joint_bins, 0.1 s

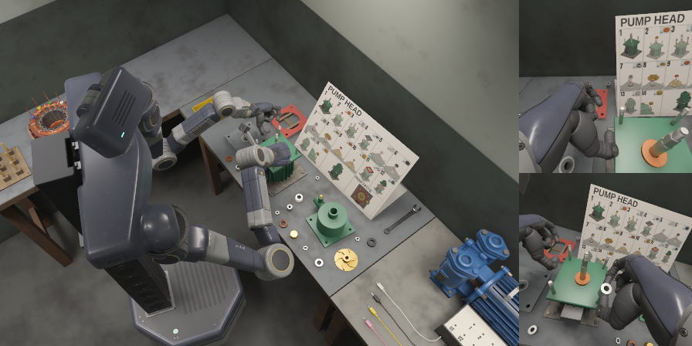R joints 15 60 -79 102 31 -77 79, 458 92 201, -4 34 -94, 99 13 0, 6, tips 18 32 107, 20 60 108, 6 45 63, -10 43 56, -22 41 51. L joints 58 11 -51 113 10 -72 46, 511 240 158, 33 -41 -85, -79 -61 -1, 30, tips 16 -16 107, 16 -78 108, 6 -43 74, -10 -40 66, -21 -39 60. Torso joints 575. Base. Camera 198 -695 1466, 13 50 -86, 95 -31 -3

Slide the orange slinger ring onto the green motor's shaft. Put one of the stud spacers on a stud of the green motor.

128 128 127 127 127 128 127 0 128 128 128 128 128 128 128 128 128 128 128 128 128 128 128 128 128 128 128 128 128 128 79 128 128 128 128 128 128 128 128 128 128 128 128 128 128 128 128 128 128 128
